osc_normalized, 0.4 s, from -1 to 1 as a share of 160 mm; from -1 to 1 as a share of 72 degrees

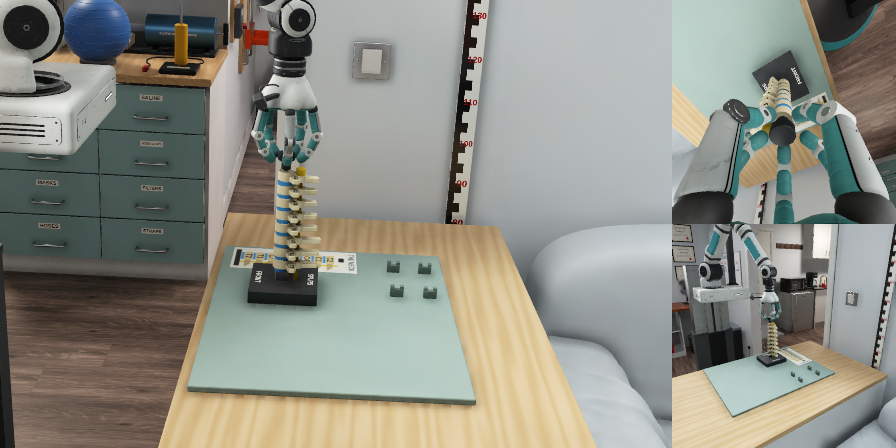R 480 187 289, 0 0 -100, -13 99 0, 41, tips 0 -28 147, 27 -9 147, 17 23 146, -17 23 147, -27 -9 146. Base. Camera 529 -1547 802, 3 94 -35, 100 -1 6

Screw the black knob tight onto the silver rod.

[0.000, 0.000, 0.000, 0.003, 0.002, 0.618, 0.48, 0.000, 0.000, 0.000, 0.000, 0.000, 0.000, 0.000, 0.000, 0.000, 0.000, 0.000, 0.000, 0.000, 0.000, 0.000, 0.000, 0.000, 0.000]
